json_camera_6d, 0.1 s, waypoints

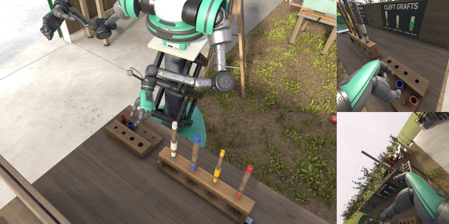R -428 -346 1051, 66 52 -54, -75 54 -39, 96, tips 15 -12 123, 21 106 124, 4 106 125, -13 107 122, -28 104 102. L -150 29 1173, -52 72 46, -37 -68 63, 30, tips 15 -16 125, 15 -77 125, 7 -44 74, -10 -41 65, -21 -39 59. Base. Camera 953, 0 -69 -73
{"right": {"position": [-0.428, -0.346, 1.051], "rotation": [-0.096, -0.660, -0.745, -0.745, 0.544, -0.386], "gripper": 0.096, "thumb": [0.015, -0.012, 0.123], "index": [0.021, 0.106, 0.124], "middle": [0.004, 0.106, 0.125], "ring": [-0.013, 0.107, 0.122], "little": [-0.028, 0.104, 0.102]}, "left": {"position": [-0.150, 0.029, 1.173], "rotation": [-0.768, -0.157, -0.621, -0.374, -0.677, 0.633], "gripper": 0.030, "thumb": [0.015, -0.016, 0.125], "index": [0.015, -0.077, 0.125], "middle": [0.007, -0.044, 0.074], "ring": [-0.010, -0.041, 0.065], "little": [-0.021, -0.039, 0.059]}, "base": [0.000, 0.000, 0.000]}

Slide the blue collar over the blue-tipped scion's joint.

{"right": {"position": [-0.428, -0.346, 1.051], "rotation": [-0.096, -0.660, -0.745, -0.745, 0.544, -0.386], "gripper": 0.096, "thumb": [0.015, -0.012, 0.123], "index": [0.021, 0.106, 0.124], "middle": [0.004, 0.106, 0.125], "ring": [-0.013, 0.107, 0.122], "little": [-0.028, 0.104, 0.102]}, "left": {"position": [-0.160, 0.043, 1.181], "rotation": [-0.765, -0.151, -0.626, -0.382, -0.675, 0.631], "gripper": 0.021, "thumb": [0.015, -0.022, 0.125], "index": [0.015, -0.072, 0.125], "middle": [0.007, -0.044, 0.074], "ring": [-0.010, -0.041, 0.066], "little": [-0.021, -0.039, 0.059]}, "base": [0.000, 0.000, 0.000]}
